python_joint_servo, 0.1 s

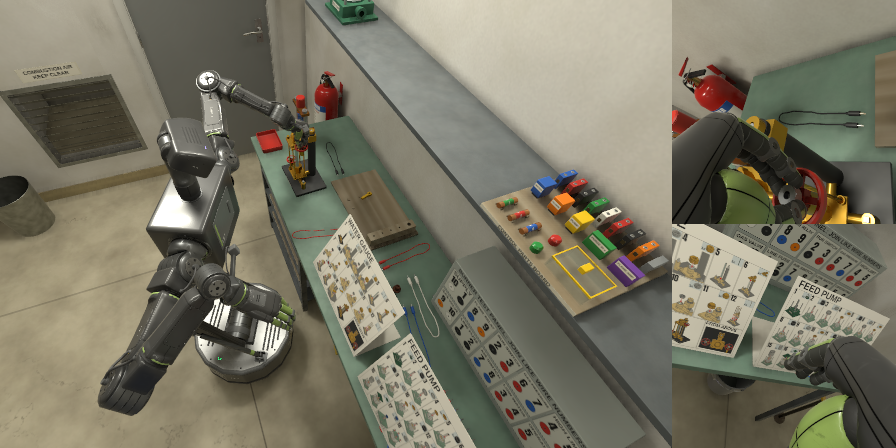R joints 32 95 13 137 -80 92 -132, 304 -315 1205, -1 0 -100, 100 1 -1, 96, tips 15 -12 123, 21 106 124, 4 106 125, -13 107 122, -28 104 102. L joints 42 120 -36 134 75 -81 90, 290 485 1116, -2 0 -100, -48 -88 1, 8, tips 16 -33 124, 23 -55 125, 6 -58 125, -10 -40 59, -21 -40 53. Torso joints 469. Base. Camera 469 -683 2114, 0 60 -80, 100 6 4
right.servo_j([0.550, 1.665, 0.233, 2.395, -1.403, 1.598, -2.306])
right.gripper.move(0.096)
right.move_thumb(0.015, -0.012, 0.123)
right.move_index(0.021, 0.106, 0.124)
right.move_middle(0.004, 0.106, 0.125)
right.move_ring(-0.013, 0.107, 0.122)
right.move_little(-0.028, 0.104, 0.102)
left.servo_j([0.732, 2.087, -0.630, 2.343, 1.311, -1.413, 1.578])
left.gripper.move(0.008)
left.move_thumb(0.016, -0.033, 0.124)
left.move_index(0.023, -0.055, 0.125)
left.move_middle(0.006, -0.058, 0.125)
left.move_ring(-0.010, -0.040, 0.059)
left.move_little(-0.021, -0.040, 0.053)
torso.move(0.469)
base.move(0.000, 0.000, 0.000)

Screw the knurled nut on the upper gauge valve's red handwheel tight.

right.servo_j([0.546, 1.671, 0.234, 2.395, -1.401, 1.591, -2.306])
left.servo_j([0.899, 2.191, -0.836, 2.323, 1.382, -1.084, 1.081])
left.gripper.move(0.000)
left.move_thumb(0.017, -0.055, 0.116)
left.move_index(0.021, -0.046, 0.121)
left.move_middle(0.006, -0.049, 0.121)
left.move_ring(-0.010, -0.041, 0.058)
left.move_little(-0.021, -0.041, 0.052)
